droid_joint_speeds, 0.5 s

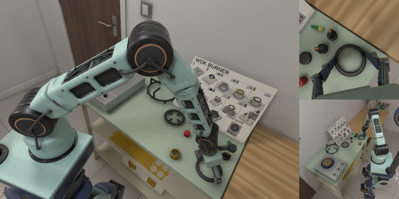R joints 70 49 -1 101 24 11 -34, 246 -558 14, 18 -31 -93, -86 -50 0, 113. Torso joints 376. Base. Camera -206 -373 739, 71 18 -68, 32 -95 7

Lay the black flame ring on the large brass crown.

[-0.13, -0.36, 0.06, 0.35, -0.08, 0.01, -0.05, 0.25, 0.000, 0.000, 0.000, 0.000]
